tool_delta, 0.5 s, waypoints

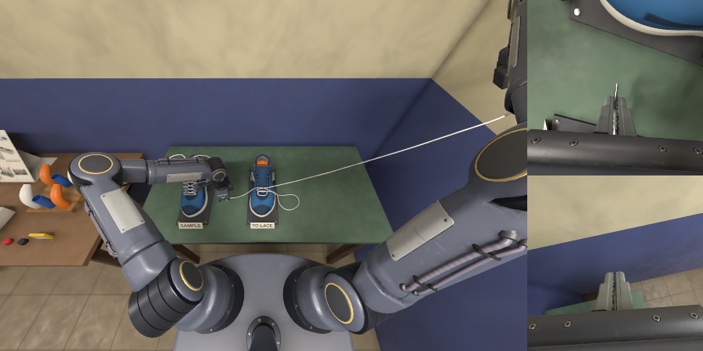R 565 216 350, 64 77 -9, -14 0 -99, 3. L -175 727 396, 0 100 0, -23 0 97, 4. Base. Head 0 54. Camera 804, 0 81 59, 100 0 0

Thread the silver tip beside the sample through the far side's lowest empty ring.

R500500500500500500497 L554505370500508504496 B500500500
